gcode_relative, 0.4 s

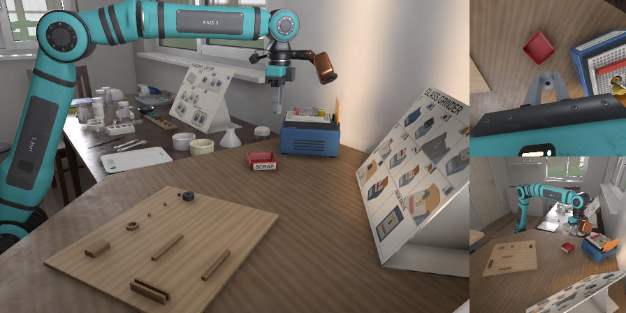R 787 296 185, 0 -1 -100, 17 98 -1, 24. Base. Camera 884 -707 414, -21 91 -36, 98 22 0

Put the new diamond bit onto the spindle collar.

G91 G1 X50.0 Y74.7 Z21.1 A0.0 B0.0 C0.0 S0.0
